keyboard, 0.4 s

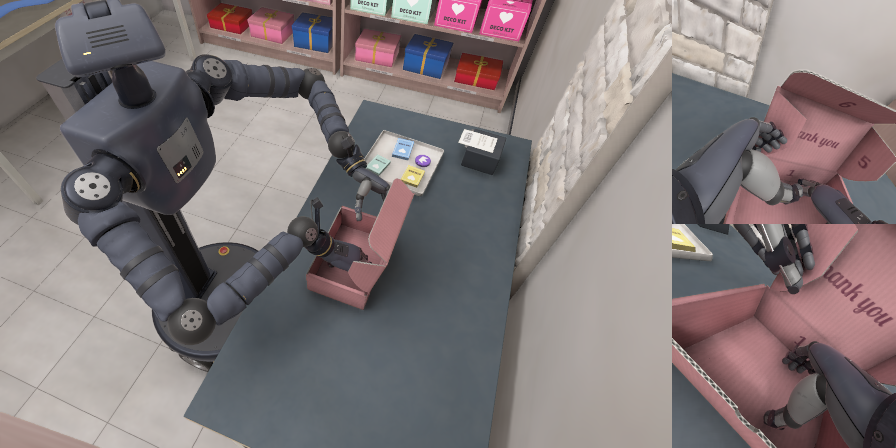R 41 969 588, 3 99 10, 99 -2 -11, 75, tips 15 3 125, 21 95 125, 4 91 125, -13 94 122, -28 95 107. L 110 836 655, -8 50 -86, -100 0 9, 64, tips 15 -7 125, 21 -86 125, 4 -85 125, -12 -87 121, -28 -89 109. Base. Camera 987, 1 80 60, 100 -1 0

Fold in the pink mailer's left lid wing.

R> z5 thumb 0 -4 0 middle 0 2 0 L> d1 s1 index 0 1 1 middle 0 -1 0
